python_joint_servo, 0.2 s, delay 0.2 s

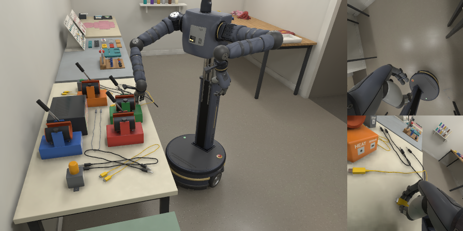R joints 65 21 -111 71 -106 91 10, 467 -222 815, 10 -4 -99, -63 -78 -3, 12, tips 14 34 124, 23 61 125, 6 62 124, -10 40 62, -21 40 56. L joints 114 69 -118 96 -74 97 -67, 441 371 1132, -23 -63 -74, 14 -77 62, 30, tips 15 -24 124, 23 -69 125, 6 -69 125, -10 -40 66, -21 -39 60. Torso joints 829. Base. Camera 1503 1018 1711, -65 -56 -52, -67 74 4
right.servo_j([1.137, 0.372, -1.933, 1.231, -1.843, 1.587, 0.169])
right.gripper.move(0.012)
right.move_thumb(0.014, 0.034, 0.124)
right.move_index(0.023, 0.061, 0.125)
right.move_middle(0.006, 0.062, 0.124)
right.move_ring(-0.010, 0.040, 0.062)
right.move_little(-0.021, 0.040, 0.056)
left.servo_j([1.988, 1.199, -2.057, 1.682, -1.284, 1.692, -1.166])
left.gripper.move(0.030)
left.move_thumb(0.015, -0.024, 0.124)
left.move_index(0.023, -0.069, 0.125)
left.move_middle(0.006, -0.069, 0.125)
left.move_ring(-0.010, -0.040, 0.066)
left.move_little(-0.021, -0.039, 0.060)
torso.move(0.829)
base.move(0.000, 0.000, 0.000)

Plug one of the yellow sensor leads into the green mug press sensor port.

right.servo_j([1.195, 0.382, -1.910, 1.349, -1.811, 1.663, 0.234])
right.gripper.move(0.000)
right.move_thumb(0.019, 0.064, 0.111)
right.move_index(0.021, 0.045, 0.119)
right.move_middle(0.005, 0.049, 0.118)
right.move_ring(-0.010, 0.040, 0.058)
right.move_little(-0.021, 0.040, 0.053)
left.servo_j([1.988, 1.200, -2.058, 1.681, -1.285, 1.692, -1.168])
left.move_thumb(0.015, -0.024, 0.125)
left.move_ring(-0.010, -0.040, 0.067)
